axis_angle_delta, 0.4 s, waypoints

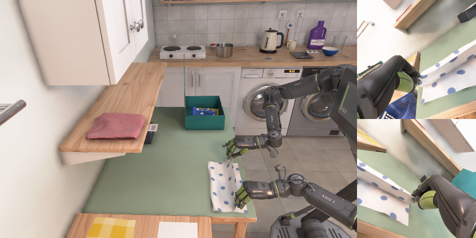R 544 -59 873, 58 -1 -81, 81 -1 58, 0, tips 15 43 124, 22 50 126, 5 47 125, -12 47 122, -28 87 110. L 546 200 870, 57 1 -82, -82 0 -57, 0, tips 13 -42 122, 22 -48 125, 5 -46 125, -13 -47 121, -28 -49 109. Base. Camera 727 852 1625, 6 -86 -51, -100 -5 -3

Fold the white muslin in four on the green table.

right position: -0.2 0.0 -0.2; rotation: -0.14 -0.99 0.03 0.4; thumb: 0.6 3.7 -2.2; index: -0.4 -2.2 -1.2; middle: 0.0 -1.0 -0.6; ring: 0.0 0.0 0.0; little: 0.0 0.1 0.0
left position: -0.2 0.0 -0.3; rotation: -0.02 -0.70 0.71 0.5; thumb: 0.6 -3.0 -1.7; index: -0.4 2.2 -1.2; middle: 0.0 1.0 -0.6; ring: 0.0 0.0 0.0; little: 0.0 0.0 0.0
base: 0.0 0.0 0.0
